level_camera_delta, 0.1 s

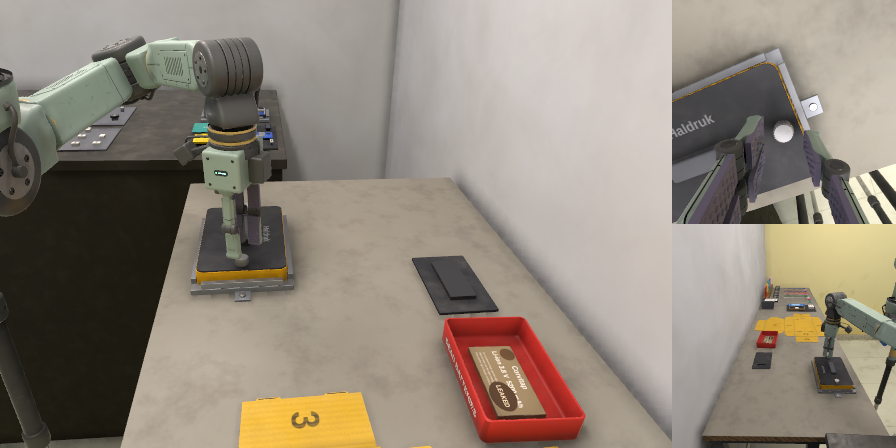R -127 380 653, 1 100 0, -25 0 -97, 34. Base. Camera 459, 2 47 88, 100 -3 0

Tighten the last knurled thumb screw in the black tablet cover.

R501464501500487500526 B500500500
